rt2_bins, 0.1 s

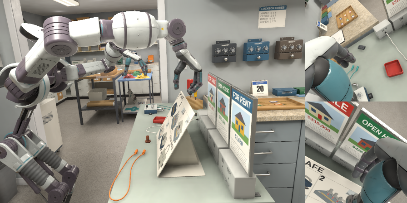R 898 -339 326, -32 0 -95, 95 -2 -32, 39, tips 21 27 153, 30 86 155, 6 87 155. L 628 220 332, 0 0 -100, -100 0 0, 119, tips 22 14 152, 30 -130 154, 6 -130 154. Base. Camera 778 -1296 517, -2 97 -25, 100 1 -5

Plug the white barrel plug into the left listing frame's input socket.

0 134 131 126 128 129 128 185 129 137 126 128 122 126 128 124 127 128 128 128 128 128 128 0 128 128 128 128 128 128 128 128 128 128 128 128
